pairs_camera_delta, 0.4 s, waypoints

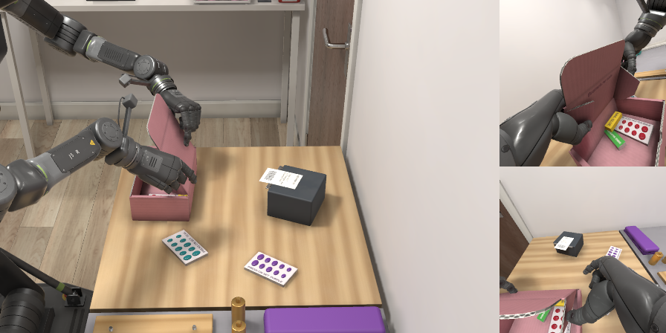R -170 18 1489, 13 30 94, 94 26 -21, 54, tips 15 0 124, 15 94 126, 6 44 75, -10 40 66, -22 39 59. L -165 -61 1652, 13 99 4, -72 7 69, 0, tips 22 -41 122, 16 -58 124, 7 -45 63, -10 -43 55, -22 -42 51. Base. Camera 1000, 1 -83 -57

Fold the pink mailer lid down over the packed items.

R: position x=-14 y=+9 z=+11 rotation rx=+0.0 ry=+0.0 rz=+0.1 grip=+1 thumb thumb_x=+1 thumb_y=-1 thumb_z=+0 index index_x=+0 index_y=+0 index_z=+0 middle middle_x=+0 middle_y=-1 middle_z=-1 ring ring_x=+0 ring_y=+1 ring_z=+0 little little_x=+0 little_y=+0 little_z=+0 | L: position x=-7 y=+5 z=+3 rotation rx=+0.0 ry=+5.0 rz=-7.1 thumb thumb_x=-4 thumb_y=-28 thumb_z=-15 index index_x=+6 index_y=+30 index_z=-16 middle middle_x=+0 middle_y=+0 middle_z=+0 ring ring_x=+0 ring_y=+0 ring_z=+1 little little_x=+1 little_y=+1 little_z=+0 | base forward=+0 left=+0 turn_left=+0.0
